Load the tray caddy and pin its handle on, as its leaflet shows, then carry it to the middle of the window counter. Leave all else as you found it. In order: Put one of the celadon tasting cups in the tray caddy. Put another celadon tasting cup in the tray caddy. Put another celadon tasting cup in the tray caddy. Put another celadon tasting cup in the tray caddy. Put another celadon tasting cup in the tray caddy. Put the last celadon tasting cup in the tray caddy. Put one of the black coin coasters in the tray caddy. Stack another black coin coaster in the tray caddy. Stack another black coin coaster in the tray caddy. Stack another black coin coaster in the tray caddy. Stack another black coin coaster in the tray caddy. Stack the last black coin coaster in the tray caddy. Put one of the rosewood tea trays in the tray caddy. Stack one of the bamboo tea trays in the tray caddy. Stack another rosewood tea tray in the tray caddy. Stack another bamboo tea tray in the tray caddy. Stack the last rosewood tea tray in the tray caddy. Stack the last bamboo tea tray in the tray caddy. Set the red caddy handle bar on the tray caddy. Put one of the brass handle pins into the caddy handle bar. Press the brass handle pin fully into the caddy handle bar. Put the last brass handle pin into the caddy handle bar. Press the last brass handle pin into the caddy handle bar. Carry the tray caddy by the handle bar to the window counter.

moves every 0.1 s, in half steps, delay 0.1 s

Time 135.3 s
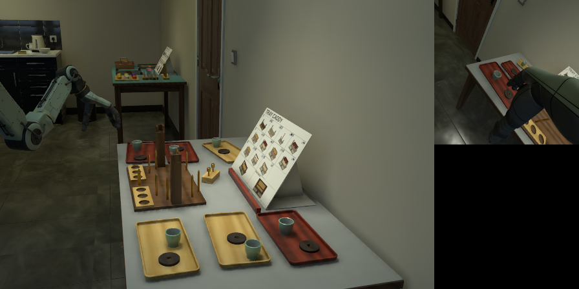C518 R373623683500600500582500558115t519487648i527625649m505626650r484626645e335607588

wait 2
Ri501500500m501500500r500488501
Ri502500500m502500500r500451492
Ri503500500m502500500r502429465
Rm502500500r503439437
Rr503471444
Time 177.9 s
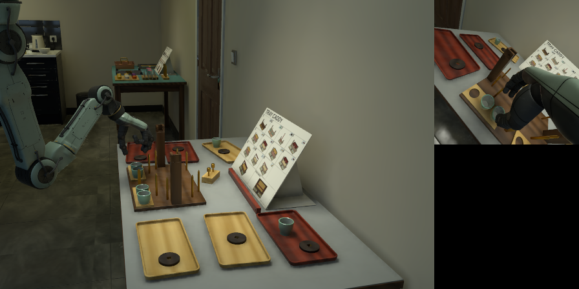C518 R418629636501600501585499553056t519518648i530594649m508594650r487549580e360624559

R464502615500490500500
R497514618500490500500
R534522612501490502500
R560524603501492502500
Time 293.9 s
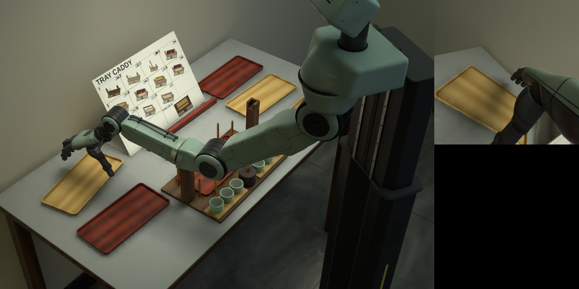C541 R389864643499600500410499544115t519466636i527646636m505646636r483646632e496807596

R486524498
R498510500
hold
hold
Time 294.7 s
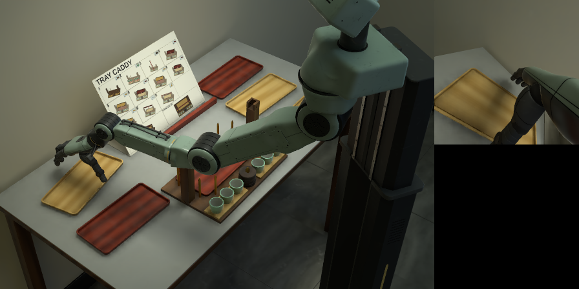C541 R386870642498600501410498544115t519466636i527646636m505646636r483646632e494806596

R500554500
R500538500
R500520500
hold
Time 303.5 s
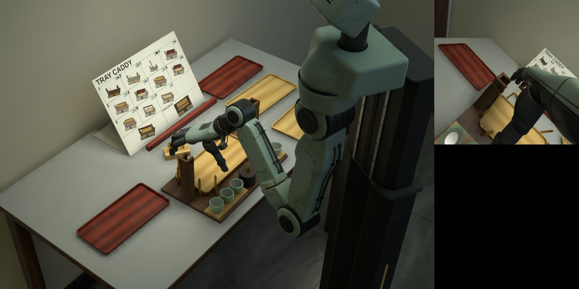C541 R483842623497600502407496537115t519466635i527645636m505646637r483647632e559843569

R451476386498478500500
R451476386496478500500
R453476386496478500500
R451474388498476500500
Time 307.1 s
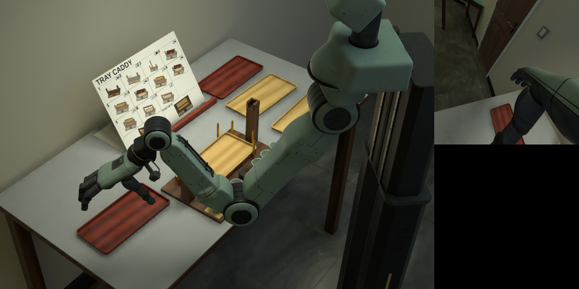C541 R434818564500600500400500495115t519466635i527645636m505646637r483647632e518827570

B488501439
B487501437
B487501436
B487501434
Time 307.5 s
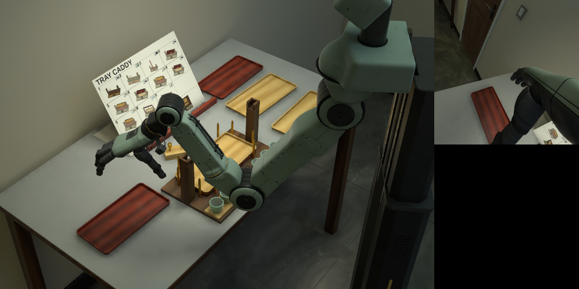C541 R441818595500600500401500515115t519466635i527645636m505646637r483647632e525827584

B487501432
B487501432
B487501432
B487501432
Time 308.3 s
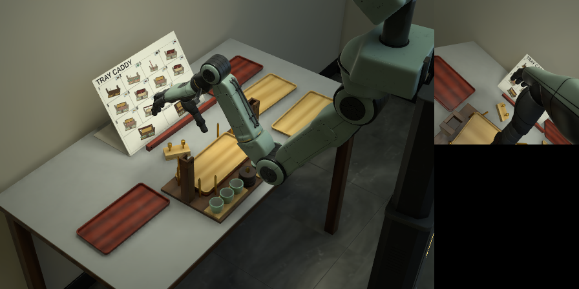C541 R476818654500600500416500554115t519466635i527645636m505646637r483647632e548827610

B488501440
B489501443
B489501445
B490501449
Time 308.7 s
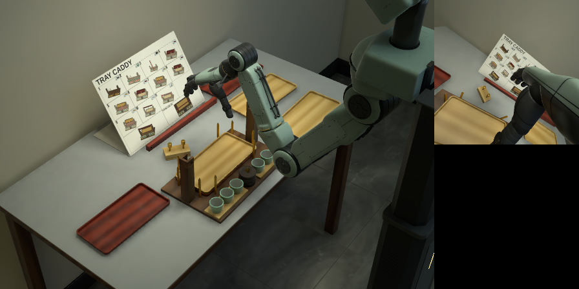C541 R498818673500600500427500569115t519466635i527645636m505646637r483647632e561827617

B491501452
B492501456
B492501461
B493501466
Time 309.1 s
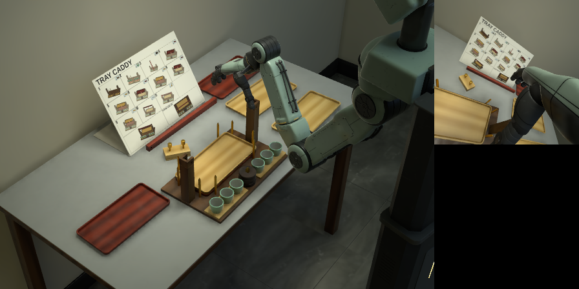C541 R517818686500600500438500578115t519466635i527645636m505646637r483647632e572827621

B494501470
R498500498 B495501474
B496501480
B498501485
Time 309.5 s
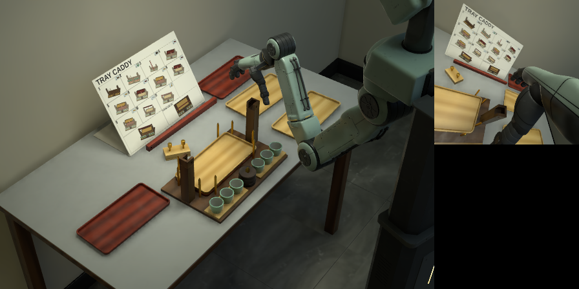C541 R529818691500600500444500583115t519466635i527645636m505646637r483647632e578827622

R498500500 B499501490
R498500500
B504501494
B512500486
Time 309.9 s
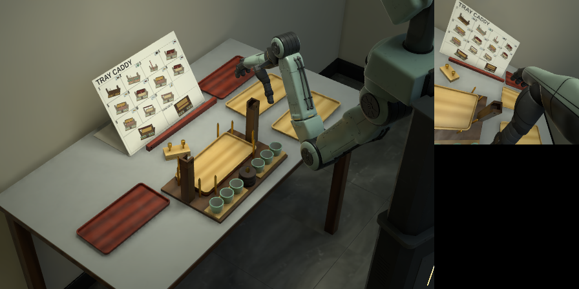C541 R531818693500600500446500584115t519466635i527645636m505646637r483647632e579827623

B522500473
B532499462
R500504508 B540498451
B546498444
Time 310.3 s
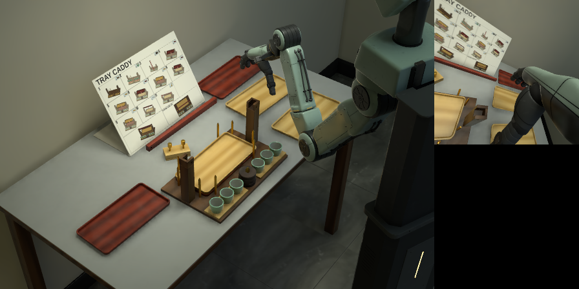C541 R538818712500600500454500589115t519466635i527645636m505646637r483647632e579827638

B552497439
R502500500 B555496434
B556496434
B556496437
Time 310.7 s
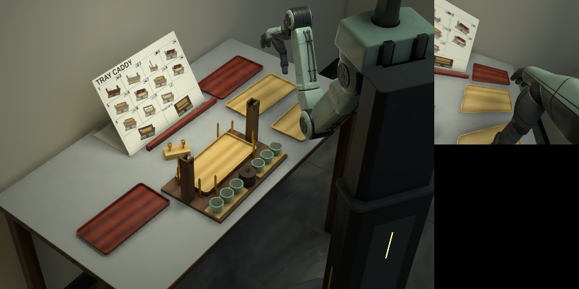C541 R556818746500600500471500596115t519466635i527645636m505646637r483647632e583827665

B554496440
B550496445
B543497453
R500498498 B535498462
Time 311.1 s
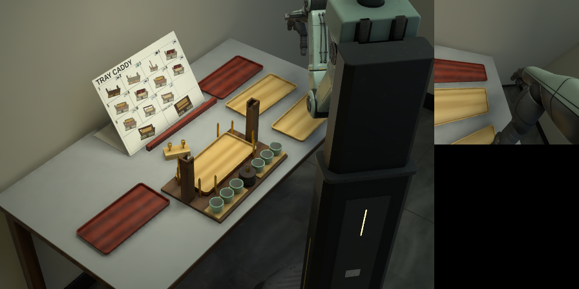C541 R579819773500600500488500599115t519466635i527645636m505646637r483647632e591827689

B527498472
B518498482
R496498496 B508499494
hold
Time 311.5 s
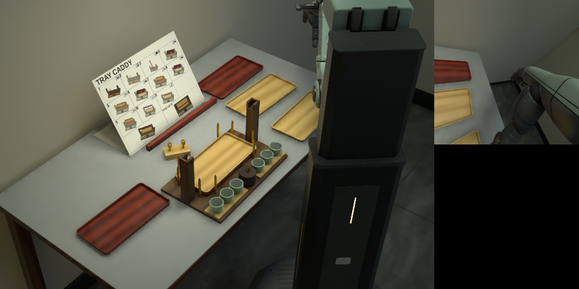C541 R588819783500600499494501600115t519466635i527645636m505646637r483647632e595827698

hold
hold
hold
hold
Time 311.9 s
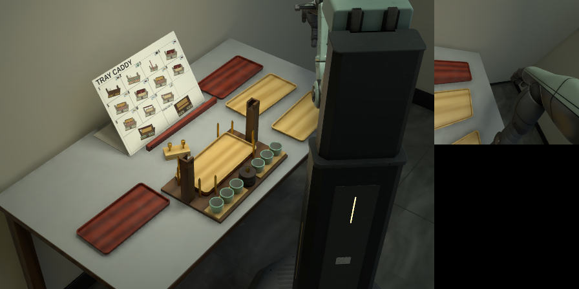C541 R587818782500600500494500600115t519466635i527645636m505646637r483647632e595827698

hold
hold
hold
hold
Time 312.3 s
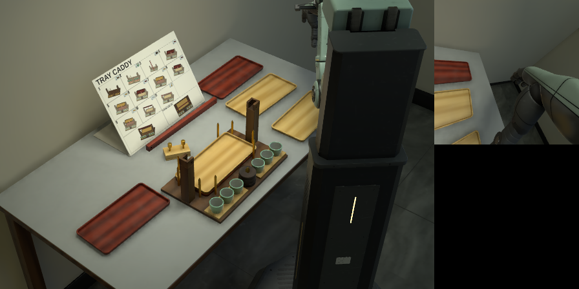C541 R587818782500600500494500600115t519466635i527645636m505646637r483647632e595827698

R470520508500490500500
R436540514500480500500
R414552515500472500500
R404558519502468502500
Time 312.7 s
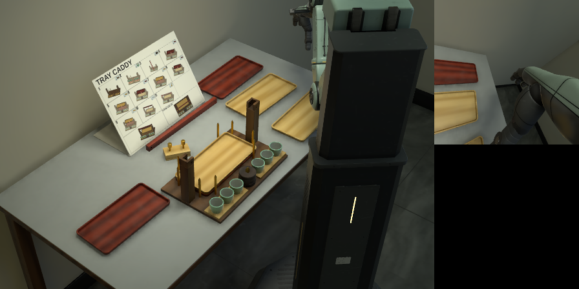C541 R575826785500600499481501598115t519466635i527645636m505646637r483647632e591829696

R400562521502468502500
R400562519502468502500
R398562519502468502500
R398562519504468502500
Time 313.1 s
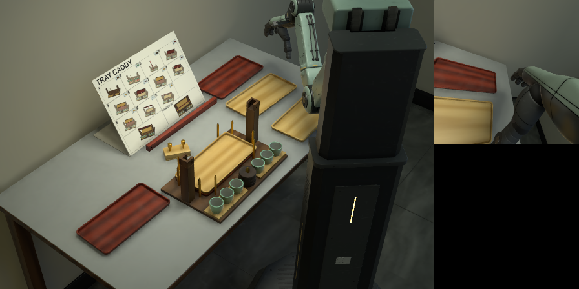C541 R553840789500600500457500590115t519466635i527645636m505646637r483647632e585829694

R398562521504468502500
R400562521504468504500
R400562521502466504500
R400560519502468502500
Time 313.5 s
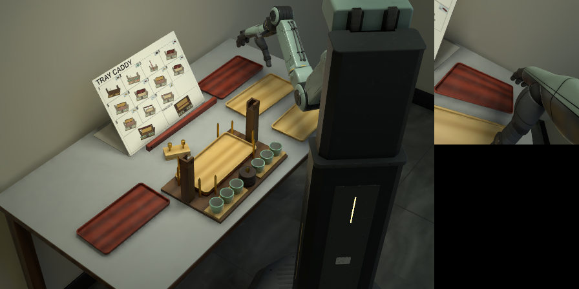C541 R530854794499600500435500576115t519466635i527645636m505646637r483647632e578826697

R406556519504470502500
R420552517504474504500
R448544510502484504500
R476536504502492502500
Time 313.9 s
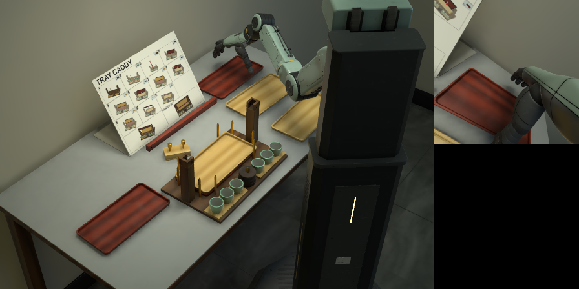C541 R513865797499600500422499563115t519466635i527645636m505646637r483647632e572820703

R494520502
hold
hold
R500500500
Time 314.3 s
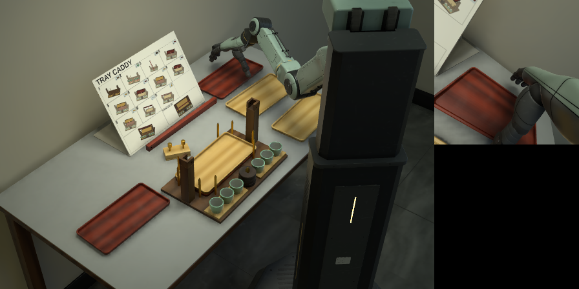C541 R512868798498600501421498562115t519466635i527645636m505646637r483647632e572820703

R498504500
R496528500
R496552500502502502500
R498552498
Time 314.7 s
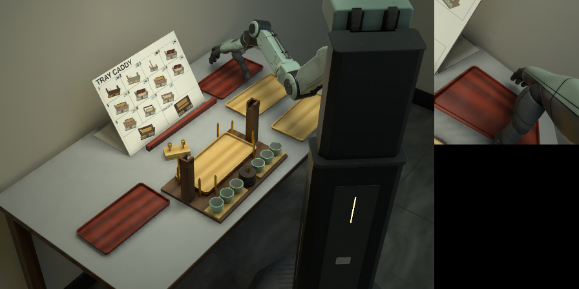C541 R511874798498600502422497562115t519466635i527645636m505646637r483647632e572821702

R500538498
R500518500
hold
hold
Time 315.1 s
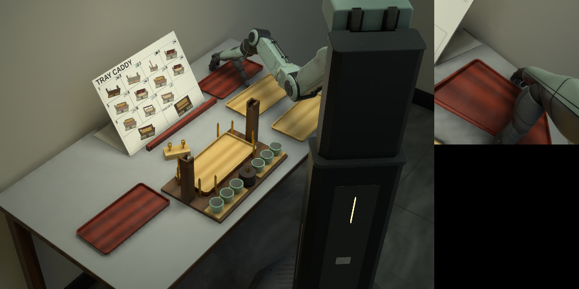C541 R511879797497600502422497562115t519466635i527645636m505646637r483647632e572821702

Rt500502501i500498502m500498502r500497502
Rt500506502i500494504m500494504r500493505
Rt500509505i500491507m500491507r500490507
Rt500511506i500489507m500489507r500489508
Rt500511507i500489507m500489507r500489507
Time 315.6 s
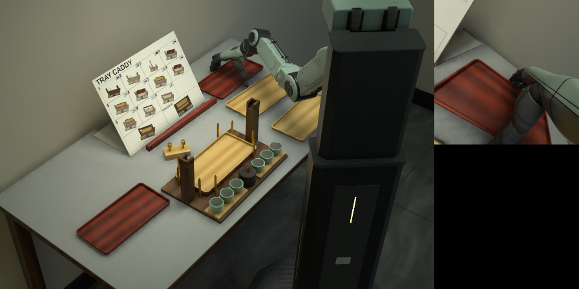C541 R511879797497600502422497562115t519473639i527637642m505637643r483637639e572821702

Rt500504504i500494504m500489507r500489506
Rt501503500i500496501m500500499r500497501
Rt501512503i500492502m500499498r500497501
Rt500521505i500490502m500499497
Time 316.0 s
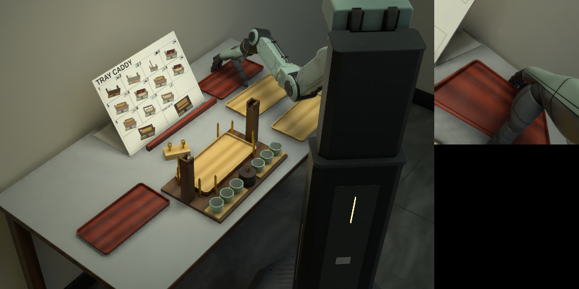C541 R511879798497600502422496562115t520474640i527634644m505634645r483634642e572821702

Ri499489503m500496499r501496501
Rt498520506i499484506m500491503
Rr501494502
Ri500483506r501495501
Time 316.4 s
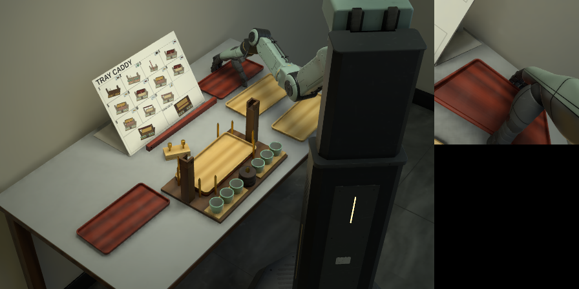C541 R511879798497600502422497562115t520476641i527635644m505634645r484634642e572821702

R500500500t497520505
R500480500
R500458500
R502446498r500497501
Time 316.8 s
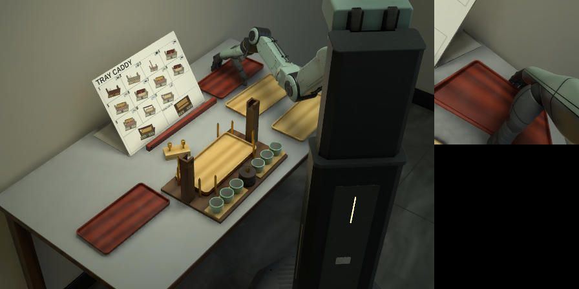C541 R511875798497600502422497562115t520476641i527634644m505634646r484634641e572821701

R504446492
R508448482
R512450468
R520456446
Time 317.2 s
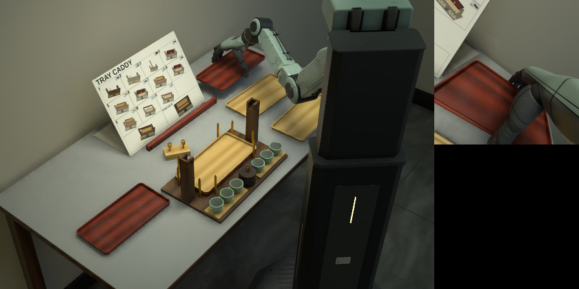C541 R513863793497600503422496562115t520476641i527635644m505634646r484635641e573824699

R528460428
R537464416498498498500
R539464410
R537464402
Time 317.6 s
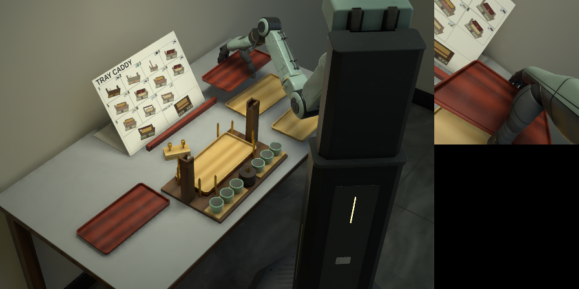C541 R521855776497600503422496562115t520476641i527635644m505634646r484635641e578832686

R533462394
R523464390498498500500
R505470386
R481478386
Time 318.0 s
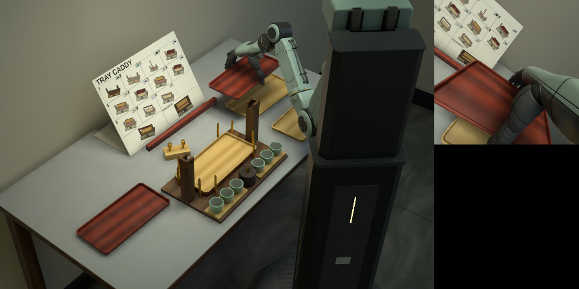C541 R525847751497600504421495562115t520476641i527635644m505634646r484635641e583839670

R457484392
R439492398
R429496404
R423498405t497520505m501492501r500496501
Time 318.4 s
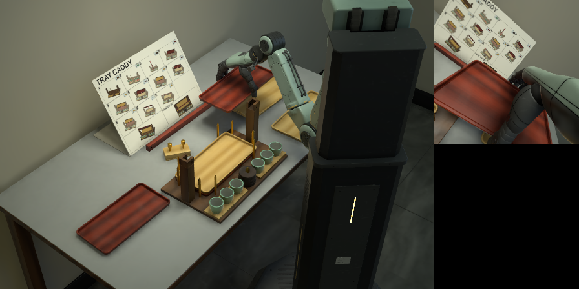C541 R513845728498600503421496562115t520476641i527635644m505634646r484635641e583842659

R421500407498498500500
R423500409
R423498409
R423498409
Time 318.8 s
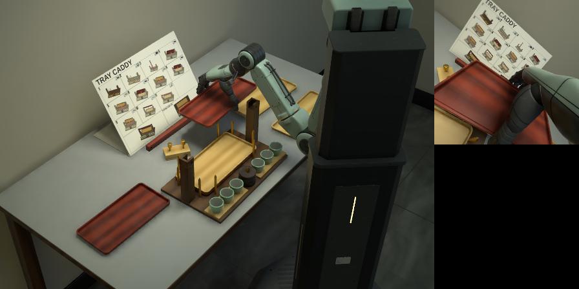C541 R495845708498600503421497562115t519477641i528635644m505634646r484635641e579842654

R423498409
R431500406498498502500
R449502398
R483504394
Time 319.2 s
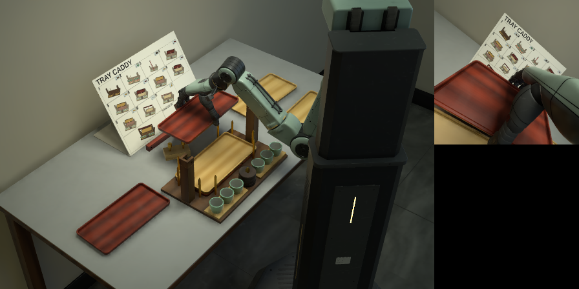C541 R480845686498600502421497561115t519477641i528635644m506634645r484635641e574841649

R529508398
R565512410
R583512423498498500500
R574514441
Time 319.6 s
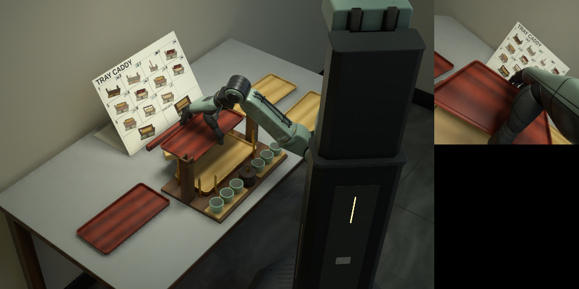C541 R492847666497600503421496561115t519477641i528635644m506634645r484635641e588843643

R550520460498498498500
R526518480
R510510494t499520505m500493501
hold
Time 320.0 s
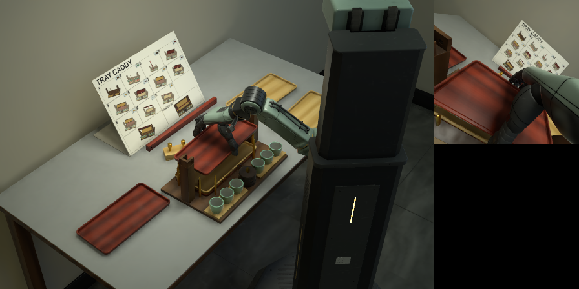C541 R499851660497600502420497560115t519477641i528635644m506634645r484635641e598844642

hold
hold
R500508500498500504500
R498516502496498506500
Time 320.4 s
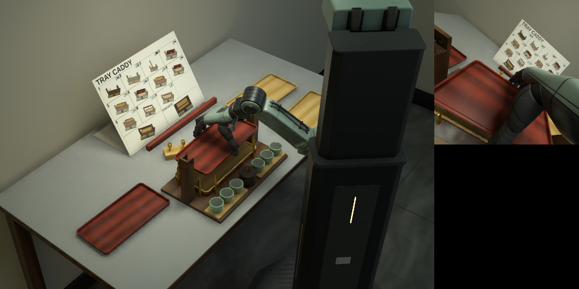C541 R498852660496600501420496560115t519477641i528635644m505634645r484635641e599844642

R500522502
R502526500
R500532500
R500540500
